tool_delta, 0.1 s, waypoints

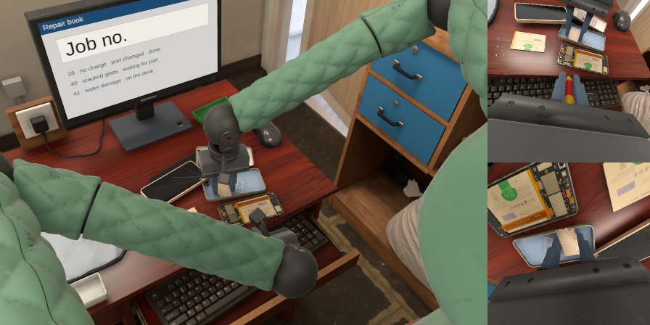R -18 806 708, 0 100 4, -96 1 -27, 32. L 45 767 543, -30 58 76, 93 0 36, 13. Base. Camera 824, 3 71 70, 100 -4 0

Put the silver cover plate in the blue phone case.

R500500502500500500498 L500500500500501500487 B500500500
